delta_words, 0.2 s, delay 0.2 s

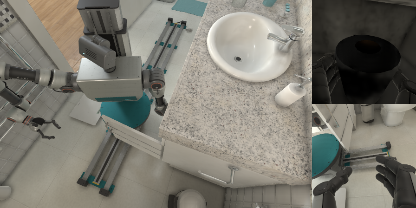R -669 1031 369, 74 64 -23, -38 11 -92, 51, tips 0 -35 145, 23 33 147, 0 34 147, -23 33 147. L 506 1270 296, 85 21 -49, -50 0 -87, 90, tips 0 57 145, 23 -52 146, 0 -52 146, -23 -51 146. Base. Camera 1323, 0 87 49, 100 0 0

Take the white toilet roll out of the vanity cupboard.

R right 0 open 1t500500500i500500500m500500500r500500500 L left 77 up 1 away 24 cw 6 tipright 1 close 15t500493501i500507500m500505500r500505500 B500500500
